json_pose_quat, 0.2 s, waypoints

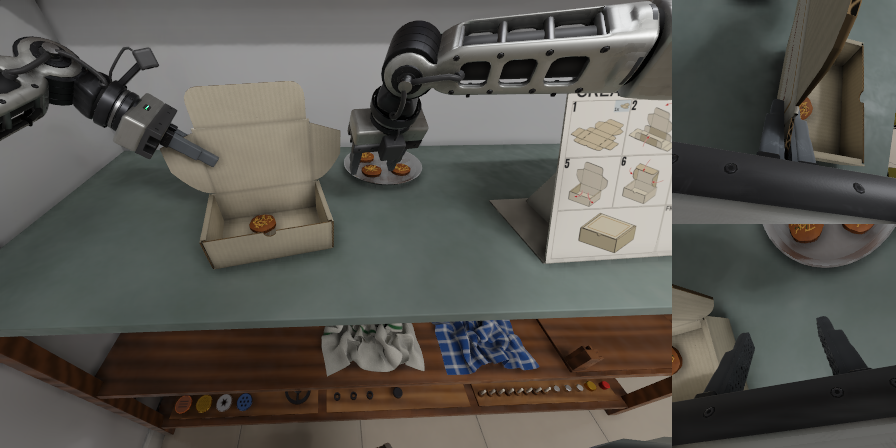R 535 -191 121, 45 -2 -89, -5 -100 0, 64. L 584 101 148, 1 -74 -67, -100 -1 0, 3. Base. Camera 121 -20 366, 72 -17 -67, -23 -97 0
{"right": {"position": [0.535, -0.191, 0.121], "rotation": [0.004, 0.972, -0.023, 0.233], "gripper": 0.064}, "left": {"position": [0.584, 0.101, 0.148], "rotation": [0.284, 0.650, -0.644, 0.288], "gripper": 0.003}, "base": [0.000, 0.000, 0.000]}

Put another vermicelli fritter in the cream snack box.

{"right": {"position": [0.575, -0.225, 0.113], "rotation": [0.013, 0.972, -0.043, 0.232]}, "left": {"rotation": [0.285, 0.650, -0.643, 0.287], "gripper": 0.000}}
